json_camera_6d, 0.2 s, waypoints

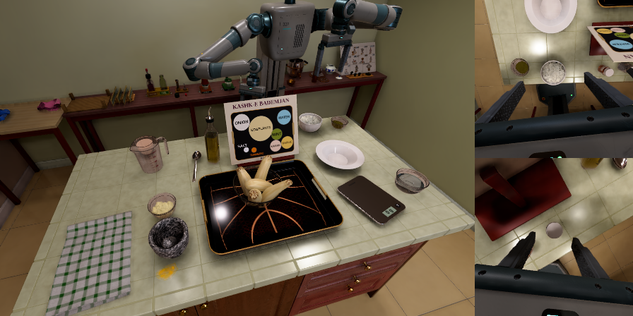R 62 -227 1255, -10 89 44, -91 -26 32, 78. L 441 -420 1113, 1 76 65, -94 24 -26, 128. Base. Camera 777, -1 -76 -65
{"right": {"position": [0.062, -0.227, 1.255], "rotation": [-0.398, 0.373, -0.838, -0.912, -0.257, 0.318], "gripper": 0.078}, "left": {"position": [0.441, -0.420, 1.113], "rotation": [0.353, 0.604, -0.715, -0.936, 0.238, -0.261], "gripper": 0.128}, "base": [0.000, 0.000, 0.000]}

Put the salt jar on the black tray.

{"right": {"position": [0.061, -0.214, 1.260], "rotation": [-0.398, 0.373, -0.838, -0.912, -0.257, 0.318], "gripper": 0.078}, "left": {"position": [0.441, -0.420, 1.113], "rotation": [0.353, 0.603, -0.716, -0.936, 0.237, -0.262], "gripper": 0.128}, "base": [0.000, 0.000, 0.000]}
